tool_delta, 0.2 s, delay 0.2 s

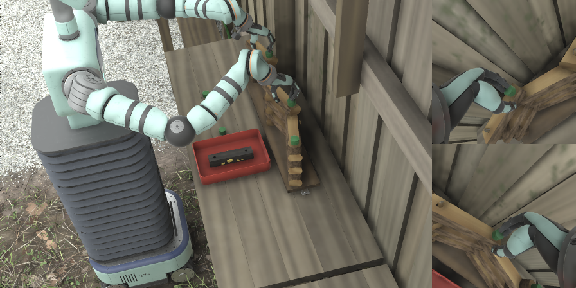R 92 1140 1287, 2 100 0, 98 -2 20, 32, tips 13 18 105, 20 62 105, 6 62 105. L 38 1140 1551, 2 100 0, -98 2 -20, 31, tips 13 -18 105, 21 -62 105, 6 -62 105. Base. Camera 1372, -8 72 69, 99 11 0

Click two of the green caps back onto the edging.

R500501516503500500498t500499500i500498500m500498500 L499499515498500500498t500500500i499502500m499502501 B500500500
